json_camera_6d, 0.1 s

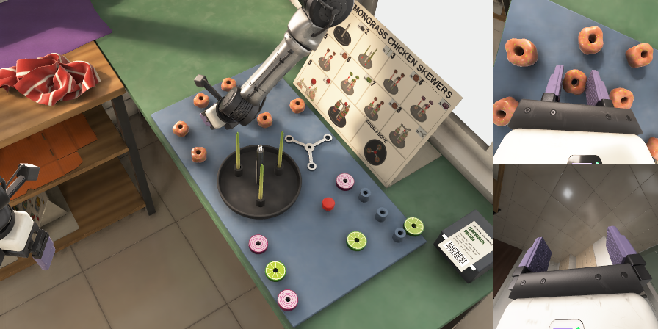R -373 142 891, 0 55 84, 99 11 -7, 94. L -92 -136 1494, -44 3 90, 74 -56 37, 39. Base. Camera 1219, 0 -55 -84
{"right": {"position": [-0.373, 0.142, 0.891], "rotation": [0.129, -0.829, 0.544, 0.992, 0.109, -0.070], "gripper": 0.094}, "left": {"position": [-0.092, -0.136, 1.494], "rotation": [-0.518, -0.825, -0.228, 0.735, -0.565, 0.375], "gripper": 0.039}, "base": [0.000, 0.000, 0.000]}

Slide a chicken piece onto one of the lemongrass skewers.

{"right": {"position": [-0.372, 0.142, 0.891], "rotation": [0.129, -0.829, 0.544, 0.992, 0.108, -0.071], "gripper": 0.094}, "left": {"position": [-0.074, -0.144, 1.454], "rotation": [-0.560, -0.789, -0.251, 0.680, -0.611, 0.405], "gripper": 0.032}, "base": [0.000, 0.000, 0.000]}
